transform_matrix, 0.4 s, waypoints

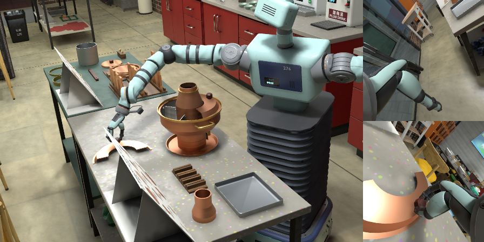R 561 -572 789, 0 0 -100, 96 -29 0, 19, tips 13 25 104, 17 57 105, 4 56 104. L 413 518 855, 0 0 -100, -100 6 0, 81, tips 12 10 103, 18 -89 104, 4 -89 105. Base. Camera 1799 654 1687, -73 -52 -44, -55 83 -7
right matrix: 0.286 0.958 -0.005 0.561 0.958 -0.286 0.002 -0.572 0.001 -0.005 -1.000 0.789; gripper: 0.019; thumb: 0.013 0.025 0.104; index: 0.017 0.057 0.105; middle: 0.004 0.056 0.104
left matrix: -0.063 -0.998 0.001 0.413 -0.998 0.063 0.005 0.518 -0.005 -0.001 -1.000 0.855; gripper: 0.081; thumb: 0.012 0.010 0.103; index: 0.018 -0.089 0.104; middle: 0.004 -0.089 0.105
base: 0.000 0.000 0.000

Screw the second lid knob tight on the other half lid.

right matrix: 0.630 0.777 -0.005 0.561 0.777 -0.630 0.005 -0.572 0.001 -0.007 -1.000 0.788; gripper: 0.004; thumb: 0.014 0.041 0.099; index: 0.017 0.043 0.101; middle: 0.004 0.051 0.102
left matrix: -0.061 -0.998 -0.001 0.413 -0.998 0.061 -0.002 0.519 0.002 0.000 -1.000 0.855; thumb: 0.013 0.011 0.103; index: 0.017 -0.089 0.104
